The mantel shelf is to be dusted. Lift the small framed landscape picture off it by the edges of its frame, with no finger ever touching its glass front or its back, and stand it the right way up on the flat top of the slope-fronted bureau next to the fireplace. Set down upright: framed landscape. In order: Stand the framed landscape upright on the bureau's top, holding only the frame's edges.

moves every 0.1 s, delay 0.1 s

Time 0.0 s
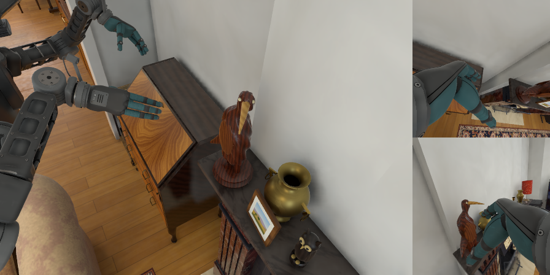C548 R460629396559565547577471443096t515488623i521606624m504606625r487607622e400629301 L432647496537554425436456437096t515512623i521394624m504394625r487393622e339674545

hold
Lt505497501i501496499m500499500
Lt529479502i504486493m500489498r499496499
Lt553446491i508471482m501471491r497483493
Lt550418470i511465473m501458480r493471484
Lt528425464i509474477m502464477r491467477
Lt503452473m501480483r493477481
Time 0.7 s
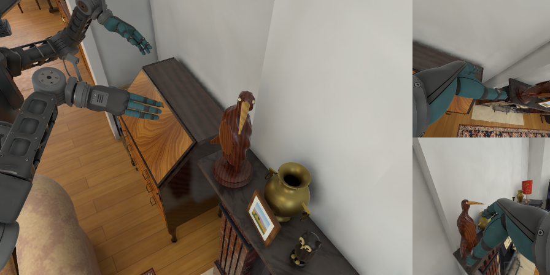C548 R460629396559565547577471443096t515488623i521606624m504606625r487607622e400629301 L432647496537554425436456437073t574449609i530365606m505357612r483370611e339674545

Lt495478485i502493492m501491490r496488487
Lt494490495i501494492m500496495
Lt497495497
Rt505503501i501504499m500501500 Li501497496r500498497
Rt529521502i504516492m500511498r499504499
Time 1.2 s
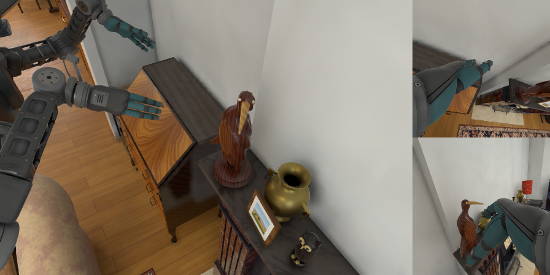C548 R460629396559565547577471443096t515488623i521606624m504606625r487607622e400629301 L432647496537554425436456437049t570413587i534356596m506343598r477354596e339674545

Rt553554491i508528483m501527492r497517493
Rt550582470i511534474m501539482r493531483
Rt528575464i509524479m502538475r491532477
Rt503548473m501524480r493523480
Rt494523486i503508490r496512487
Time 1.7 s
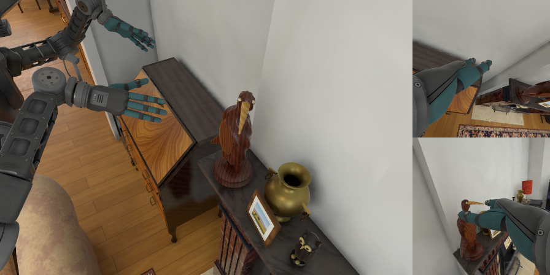C548 R460629396559565547577471443058t576572596i533639602m505651604r479640603e400629301 L432647496537554425436456437049t569412586i534354593m506343597r477354597e339674545

Rt494510495
Rt497505497i501504495m500499501r499500500 Li500501501m500502502r500499498
R502503501501498500500i499491509m500488513r501488512 L500500495498498499500i499504505m500506507r500502502
R505507504504496501500i498491510m500488513 L501501486496494498500m500506507r500502502
R508512507507494502500i499493507m500486513r502489511 L502503477494490496500i499504505
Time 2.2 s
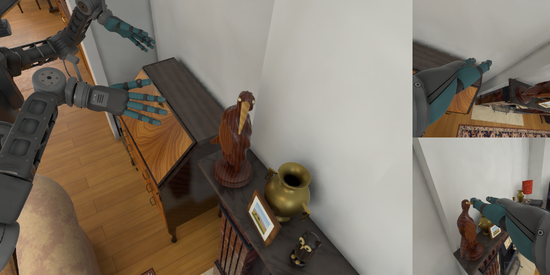C548 R460630396559565548578471444045t569587587i534642599m506654602r477645597e401630300 L432647496538553425436456437047t569412586i534355595m506345600r478356599e339674545

R511516508509492502500i499495504m500494505r501493506 L505503471492487495500r500499499
R512517510509490502500i499496502m500494504r501494505 L508503469492485495500t499500500i500501500m500502503r499495494
R513517510509491502500t499500500i501507493r500498502 L511502469492485495500t498499500i500502502m500505506r500498497
R512515509508492502500t498502499i501504496m500492506r501493505 L513501472493486495500t496497499i499506506m500508508r500502502
R510513508507493502500t496503499i500499500m500484510r502487508 L515502476495487496500t495496499i499509508m500509507r501504504
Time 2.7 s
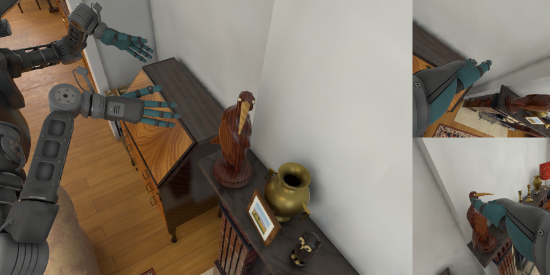C548 R465638402548559565586482453031t569588587i532628612m506639615r479631610e407651300 L436648481559540430448452429042t568412586i533360599m506351607r478357600e344679540

R508510507506495501500t495504499i499493504m500481511r502485509 L514501480497490496500t495496498i499507507
R507508505505496501500t496503499i499496502m500483508r502485507 L512501485497492497500t503502501i501495495m500492492r500496496
R504505503503497501500t503497501i500504496m500514492r499511493 L508501490498495499500m500490491
R502502501i501506494r498515491 Lr499495494
Rm500517490
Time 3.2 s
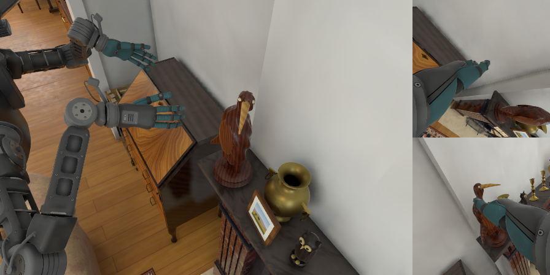C548 R469643406539553575591489460016t564591585i531623616m505622626r481616619e409665302 L443648472573532439458450424039t567411586i533362602m506352607r478360603e353679533

Ri501505495
Ri501504496
B500498496
Ri500503496 B500493485
Ri500503496 B500487470
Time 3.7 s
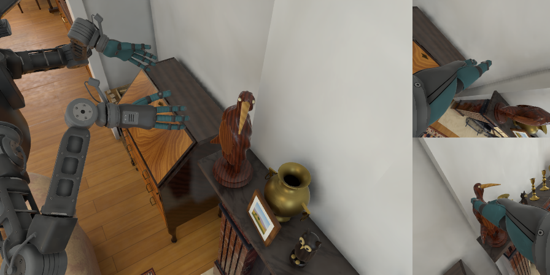C548 R469643405540553575591489460030t568588587i532626613m506639616r479631611e409665301 L443648471572532439458450424042t569412587i534360600m506349605r478361604e354679533

Ri500503496 B501480455
B502474443
B502470435
B504468429
B507467427
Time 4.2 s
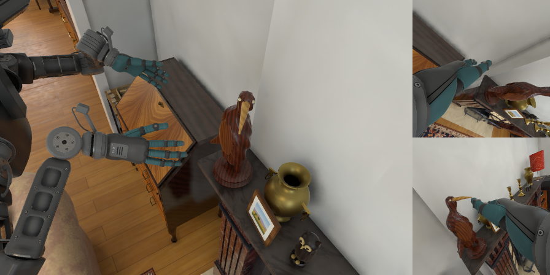C548 R470643370552553567583489445030t568588587i531626613m506639616r479631611e393665279 L457648440561532427446450433042t569412587i534360600m506349605r478361604e379679516

B508468428
B509471434
B509475442
B508480453
B506486465
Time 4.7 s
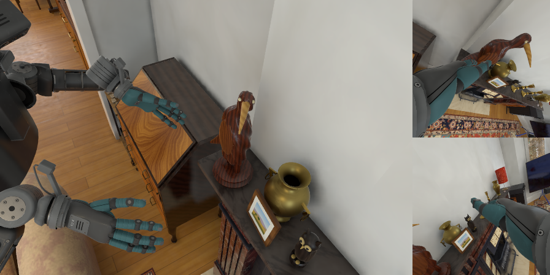C548 R465642321567553552566489426030t568588587i531626613m506639616r479631611e367665252 L469648392541532414431450448042t569412587i534360600m506349605r478361604e413679485

B504493480
hold
hold
hold
hold
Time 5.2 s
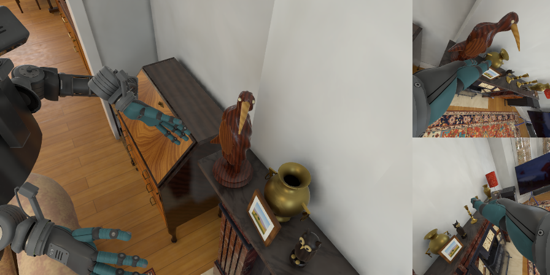C548 R462643309570553547561489421030t568588587i531626613m506639616r479631611e360665247 L471648380535532412427450453042t569412587i534360600m506349605r478361604e421679476

hold
R500501500 L500501500
R500506500e500506500 L500506500e500506500
R500513500e500512500 L500512500e500513500
R500519500e500519500 L500519500e500519500
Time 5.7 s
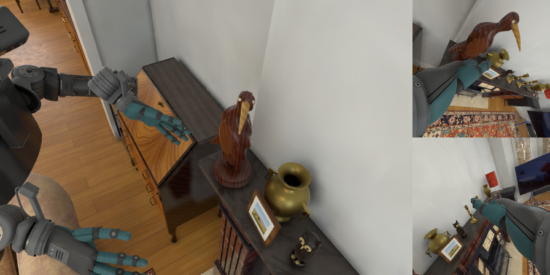C548 R462644309571553547561489421030t568588587i531626613m506639616r479631611e360666247 L471649379535532412427450453042t569412587i534360600m506349605r478361604e421680476

R500523500e500525501 L500524500e499522501
R500526500e501528501 L500526500e498524501
R500523500e500524501 L500522500e499522500
R500519500e500519500 L500518500e500519500
R500518500e500519500 L500518500e500518500
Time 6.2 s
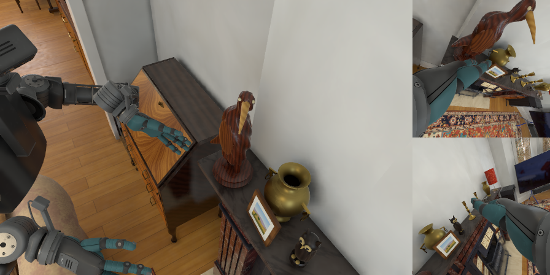C548 R462656309570553547561489421030t568588587i531626613m506639616r479631611e360679247 L471661379535532412427450453042t569412587i534360600m506349605r478361604e421692477

R500519500e500518500 L500519500e500518500
R500518500e500517500 L499518500e501518500
R500519500e500519500 L500519500e501520500
R500521500e500521500 L500521500e500521500
R500521500e500521500 L500521500e500521500
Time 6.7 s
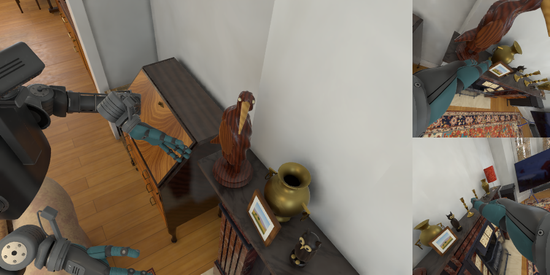C548 R462667309570553547561489421030t568588587i531626613m506639616r479631611e360691247 L471672379535532412427450453042t569412587i534360600m506349605r478361604e421704477

R500520500e500521500 L500520500e500521500
R500519500e500519500 L500519500e500520499
R500517500e500516499 L500517500e501518499
R500513500e499510498 L500513500e502514499
Le502507499
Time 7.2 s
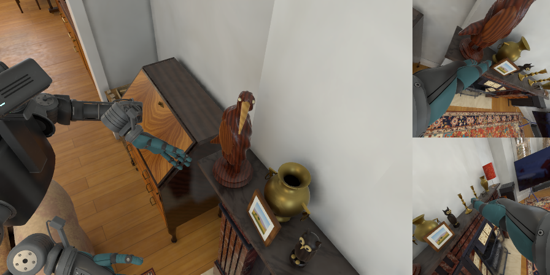C548 R462677309570553547561489421030t568588587i531626613m506639616r479631611e360700247 L471683379535532412427450453042t569412587i534360600m506349605r478361604e421714476

hold
hold
hold
hold
R503500506501496498500 L506501494501498500500
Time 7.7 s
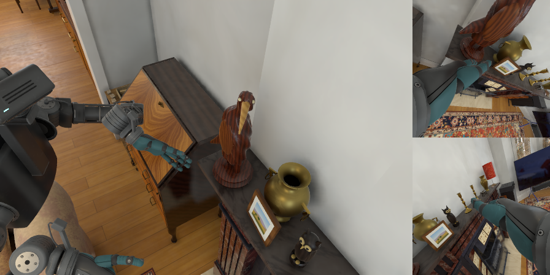C548 R462678309570553547561489421030t568588587i531626613m506639616r479631611e360700247 L471683379535532412427450453042t569412587i534360600m506349605r478361604e421714476

R508500512502491496500 L513501487501495499500
R513500517502487494500 L520500481501492499500
R517500521503484494500 L523500477501491499500
R519500522504485495500e503488499 L521500477501491498500
R520501519504487496500e505484499 L518500478500492498500
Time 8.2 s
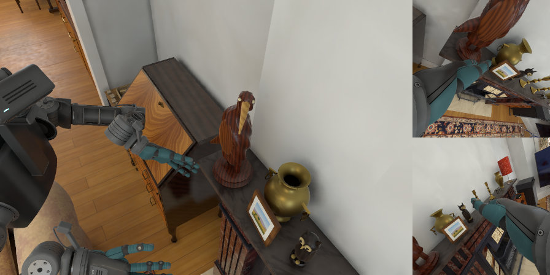C548 R469678319562545565576487437030t568588587i531626613m506639616r479631611e361699247 L481683370546533418433452443042t569412587i534360600m506349605r478361604e426710464

R522502516505489498500e517505503 L517500479500492498500
R529504516507490501500e540534514 L517500478500492498500
R537505520508490503500 L518499476499492498500
R542508518508493507500 L520499473498491497500
R545510512508498512500 L521499470498491497500e501487468
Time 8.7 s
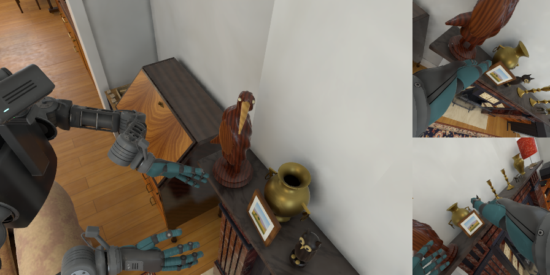C548 R483679328549538579586494450030t568588587i531626613m506639616r479631611e375709252 L490683359558531424440453435042t569412587i534360600m506349605r478361604e428706453

R548511508507502515500 L524502472498492497500e501482471
R550512507507504516500 L528504479498492497500e501476480
R550514509506504515500 L530507487498494498500e501475489
R549516511505504513500 L530508494499496499500e501475494
R544516512504503509500 L526508500e501479499
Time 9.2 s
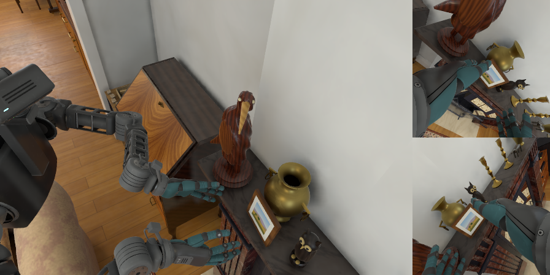C548 R511687335540540582581526448030t568588587i531626613m505639616r479631611e405714272 L507686347569526432447453429042t569412587i534360600m506349605r478361604e429693439

R538514512503503506500 L522507504500499500500e501484502
R530511510501502503500e511495514 L518507505e500489502
R523510510e514499517 L515506504e501493501
R514506506 L510504503e500495501
hold
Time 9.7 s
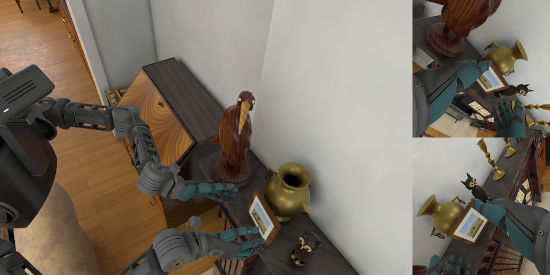C548 R525693340539541583579532447030t568588587i531626613m506639616r479631611e413712281 L515689349569525433448453429042t569412587i534360600m506349605r478361604e429688439

hold
hold
R502501500 L501501500
R511506501 L510505499e499496496
R520512501 L520509499e498493492
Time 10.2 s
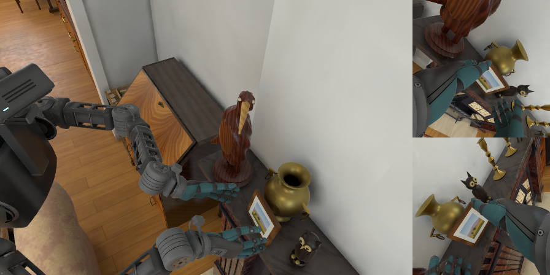C548 R527693341540541582579531447030t568588587i531626613m506639616r479631611e414712283 L516689349569526433448453429042t569412587i534360600m506349605r478361604e429687439

R523511504 L523508502e498490492
R520507506 L520505504e498490494
R514504508 L515503503e498494495
R508502508 L511502502e499498494
R503500507500501500500 L508501499499499500500
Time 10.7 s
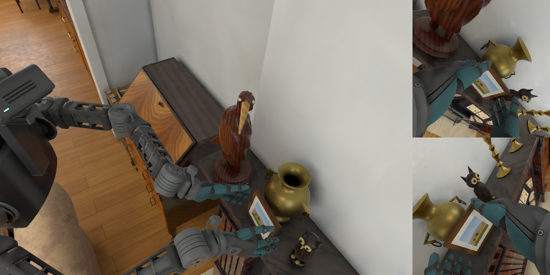C548 R536697343539541583579532447030t568588587i531626613m506639616r479631611e419711290 L526693350569526432447454429042t569412587i534360600m506349605r478361604e428683435

R500501507 L506501497
L502500497500500500500
Ri500502498 L501500499
Ri501503496
Ri500502497
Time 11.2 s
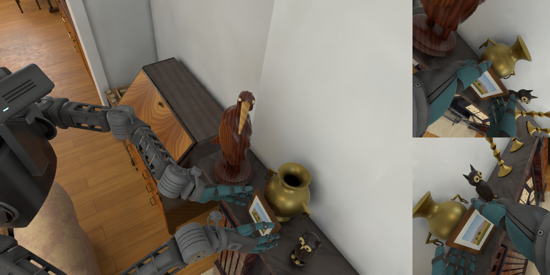C548 R536698346540541582578532446030t568588587i531626613m506639616r479631611e420710292 L529693349569525433448453429042t569412587i534360600m506349605r478361604e427683432

Ri501504495
Ri501504496
Ri501503496
R500501501i501506494m500493504r501493504 Li499504504m500505505
R499501504500501500500i499493502m500490506r501490506 L501500501500501500500i499505505m500506506r501505504
R498500508500502500500i499494502m500488507r501489506 L502500501500502500500i499505505m500506506
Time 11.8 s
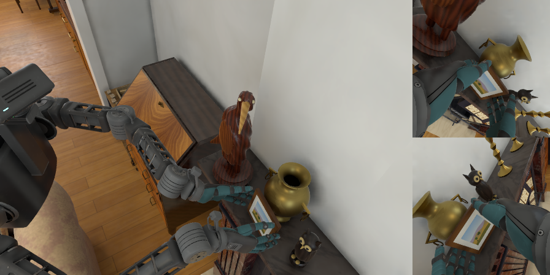C548 R536698346540541582578532446029t568588587i532628612m505635618r480627613e420711292 L529693349569525433448453429040t569412587i533362602m506352607r478361605e427683432

R498499508i500501498m500499501r501496503 Li500500501m500500501r499493492
R498499508t500501500i501509493m500499501r500501500 L501499496i500501501m500502502r498489489
R498500507t498502499i501506495m500497502r500501500 L501499494t499500500i500503503m500504503r499491491
R498500506t495504499i500502499m500492504r500498501 L501500495t499499500i500505504m500506505r500498497
R496495504t497502499i500499501 L498495495t498499499i499505504
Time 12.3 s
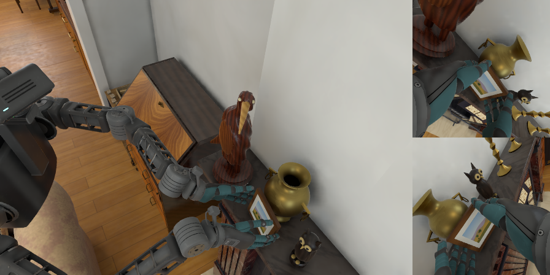C548 R536698348542541581577531444031t567589586i532633607m505637617r480621617e420711292 L529693349569526433448454429040t568412587i533361602m506351607r478358601e427683432

R492489502t496502499i499495504m500490506r500497501 L493489493t498498499r500502502
R484485499501500500500t497502499m501490506r500497501 L484486491499503499500t499500500r500504504
R475485497501501500500t496502499m502490506 L475488489499504499500t497498499
R464489496501501500500t497502499e485509479 L465492488499505500500i500504504e503495518
R456492495501501500500e480512475 L457494487499506500500t497498499e503495520
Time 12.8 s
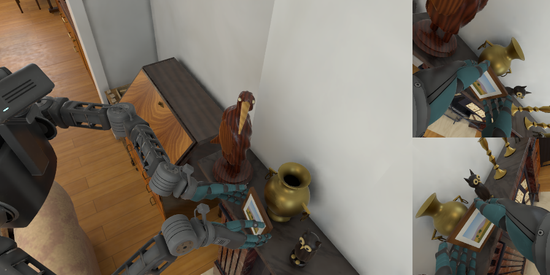C548 R528693346545541580575532442026t562592585i532631609m505636617r481617618e418711287 L522688347568526432447454429038t565410586i533362602m506352607r478363605e427682434

R453495495501502500500i500497502 L454496487499506500500t497498499e503499517
R454495495500502500500t499501499 L455496487499506500500t497498499
R459496496500501500500 L460497488500506500500t497498499
R464496497501500500500 L466497489500506500500e502511504
R471497498501500500500m502490506 L472498490499505500500e501512503
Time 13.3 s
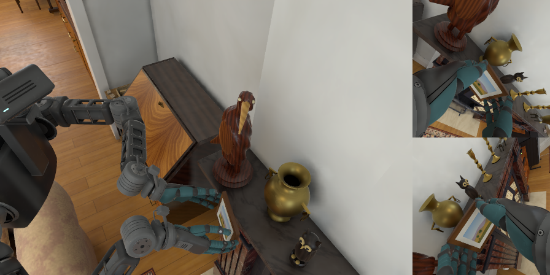C548 R504690340550541576571532437025t560594583i532631609m505636617r481617618e404715272 L498685342563526427442454433035t561407584i533362602m506351607r478363605e429682443

R476497499 L477498491e501510500
R485498502i499498502 L486498493499504499500
hold
hold
L499500496
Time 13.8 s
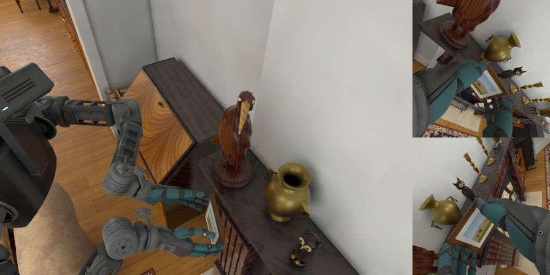C548 R498689339551541576570532436025t560594583i532631608m505637617r481617618e400714268 L492684340562526426440454434035t560406584i533361602m506351607r478363605e429684443

hold
hold
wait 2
B498503500
B495509500
B490518500
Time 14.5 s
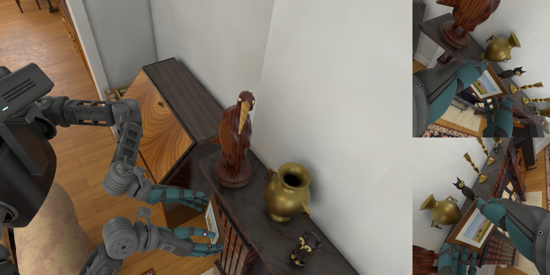C548 R497689339551541576570532436025t560594583i532631608m505637617r481617618e399714270 L491684341562526426440454434035t560406584i533361602m506351607r478363605e428684444

B485526500
R498501506 B481534500
B477541501
B474547501
B471552500
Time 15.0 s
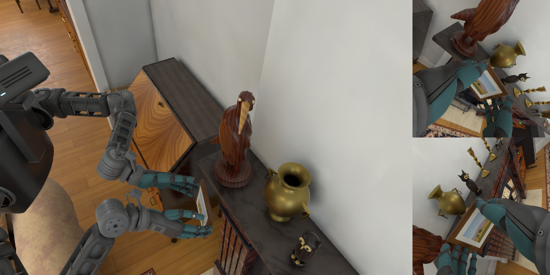C548 R489689354551541576570532436025t560594583i532631608m505637617r481617618e391715283 L483684355562526426440454434035t560406584i533361602m506351607r478363605e420684458

B469556500
B467559500
B466561500
B466561500
Ri499498502 B466560501
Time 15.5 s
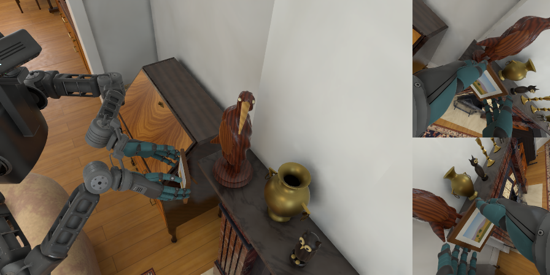C548 R470690388551541576570532436025t560594583i532631608m505637617r481617618e371715320 L463684389562526426441454434035t560406584i533361602m506351607r478363605e399684495

B468558501
B470556500
B471551500
B474546500
B478540500
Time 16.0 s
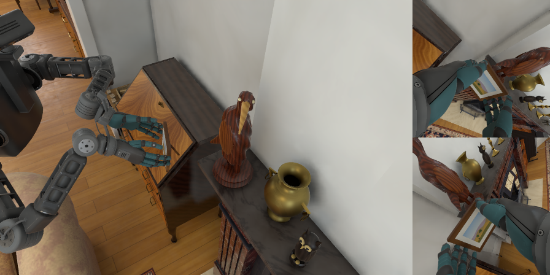C548 R454689415550541576570532436026t560594583i531632608m505637617r481617618e357715344 L448684417562526426441454434035t560406584i533361602m506351607r478363605e385684519

Rm502489507 B482533500
B486525500
B490517500
Ri499497501m502488507 B495509500
hold
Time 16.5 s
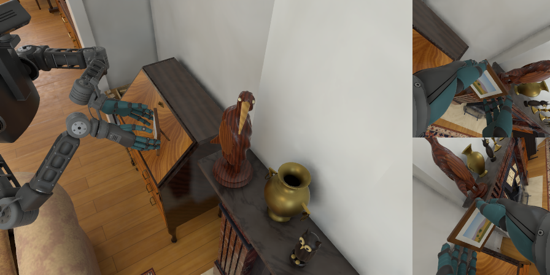C548 R445690431550541576570532436026t560594583i531632608m505637617r481617618e348715360 L438685433562526426441454434035t560406584i533361602m506351607r478363605e376684535

Lm500506506
hold
Ri500498502 Lm499506506
hold
hold
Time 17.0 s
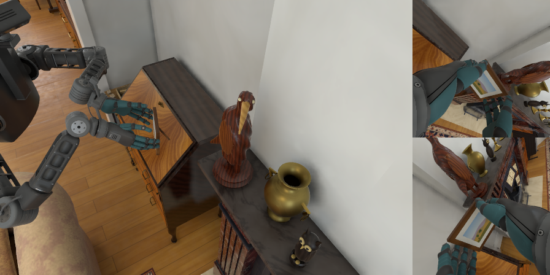C548 R444690432550541576570532436025t560594583i531631608m505637617r481617618e347715361 L438684433562526426441454434035t560406584i533361602m506351607r478363605e376684535

R500500500500500500500 L500500500500500500500
R500500500 L500500500
Ri500495503m501491505r501495502 Lm500505504r501504503
Ri500495503
Ri500495503r501495502 Lr501504504
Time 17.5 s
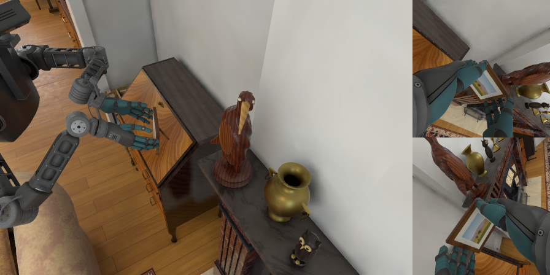C548 R445690431551542575569532435022t560594583i531628610m505634619r481614619e347714361 L438684434563527427442454433033t560406584i533363604m505353609r479365607e376684535

Ri500495504r501495502 Lr501505504
R501500506r501495502 L501501499m501505504r500505504
R506505517501497499500i499495503m501493504r500495501 L506506507
R511510531501495499500r500496501 L511511517498501500500r500504502e502521517
R515516542501494500500m501492504 L515516528498500500500e501537520
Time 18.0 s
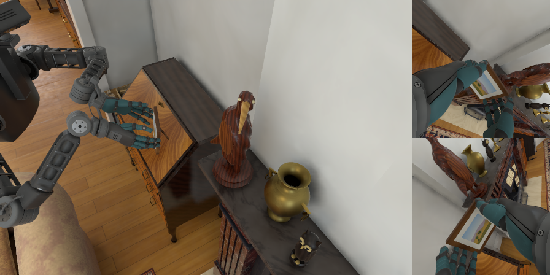C548 R446691433551542575570531436021t560594583i531627611m505633619r482607622e348715362 L439685436563527427442454433034t560406584i533362603m505353608r479371612e376685537

R517519548501493500500 L517520536498499499500m500506506e499539526
R519521550501493499500 L519522539498498499500
R519522551501494499500 L519523539499498499500m500507507
R519523551501494500500 L519523539499498500500e493525530
R519522551500493500500 L519522539498498500500e490535524
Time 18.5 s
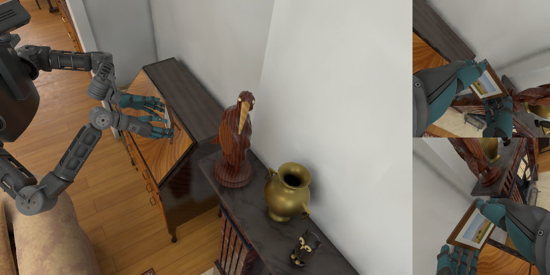C548 R455701455545541579575531441022t560594583i531628610m505634618r482605623e358720376 L449696456568526432447454429035t560406584i533361601m505351607r479374613e375700551

R519522551500493500500 L519522538498499499500e487542518
R518522551501494500500 L519522538499499499500e484545513
R518521551501494499500 L520522539499498499500e482544509
R518521551501493499500 L520523539498498499500e483534511
R518522552501493500500 L520523539498498499500
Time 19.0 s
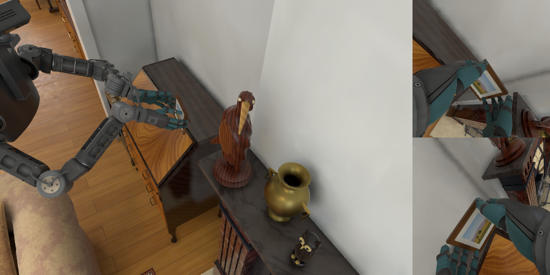C548 R465713478538542582579531447022t560594583i531628610m505634618r482605623e367722394 L459708480573526437453453425036t560406584i533361601m505351607r479374613e368720560

R518522552501494500500 L521522539499498499500
R518524552501494500500e512487538 L521524539499498499500
R517526550501494500500e513478534 L521526536499499499500
R517528544501495500500e511477535 L520529531498500499500
R516529538501495499500e506485540 L519530526498500499500e489513507
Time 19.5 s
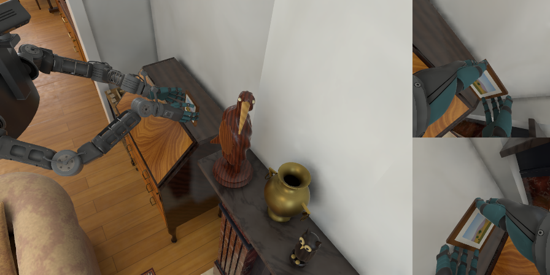C548 R477728504531542585583531455023t560594583i531629610m505635618r482605623e374714417 L470722505578526444459453421036t560406584i533361601m505350607r479374613e361728571

R512527531 L515529519m500508507e490516499
R508525523501497500500 L512526510499501499500
R505520517 L509520504
R504515513e499493519 L508515500
R502511510e500493513 L506511498
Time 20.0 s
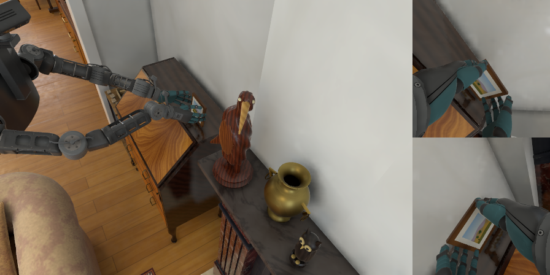C548 R483740513528542586585531457023t560594583i531628610m505634618r482605623e374712430 L476735514580526446462453420036t560406584i533361601m505351607r479374613e358733570

R500507508e500496509 L504509496
hold
hold
hold
R498500504t501499501i499496503m499494504r500504499 L500501497t501501500i499504504m499506505r500497499
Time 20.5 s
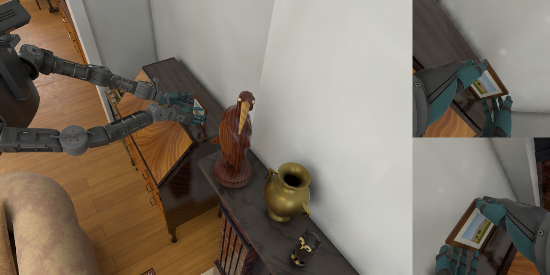C548 R485744514529542586585531457022t560594583i532628610m507634618r482605623e374710433 L478739515580526446462454420035t560406584i534361601m506351607r479374613e357734570

R499499501t504497502i500501500m499502500r498517494 L498500499t504503501i500499499m499500500r499489492
R500498498t507495503i501506496m499509494r497526487e502495497 L497499502t507505502i500495494m499494494r498482485
R500497494t507495502i501507495m499510492r497526485e502495491 L494498503t507505502i501494493m500493492r498483484
R495494488t506496501i501506495m500508493e503499475 L487495502i501495494m500494493
R486492484i501502498m500504497 L480492497
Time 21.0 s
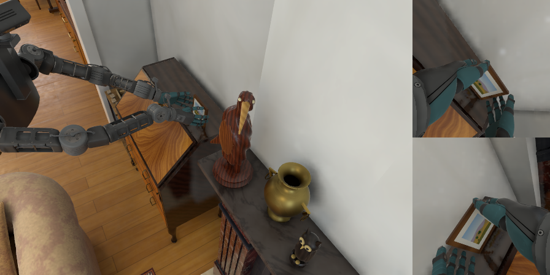C548 R485743513528541587585531458032t566590586i532633607m506641614r479630611e375709432 L476738516579525445460453421044t566411586i534357597m505346602r478357600e356734572

R476488480 L471488490i500499499m500498497e489513502
R469483479 L466484485e488515499
R464480478 L462481482e491510500
R463479479500499500500 L462479482
R467481482 L467481483e494512492
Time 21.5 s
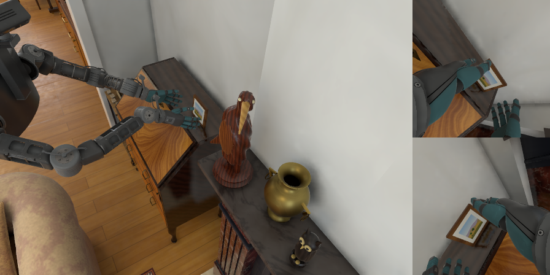C548 R472736503528541587585531458037t569588586i533635605m506645611r478637606e374711406 L461731511579525444459453422046t568412586i534355594m506347603r477353595e351739574

R473484486 L474485485e494513488
R485491492 L485492491
R495496498
hold
hold
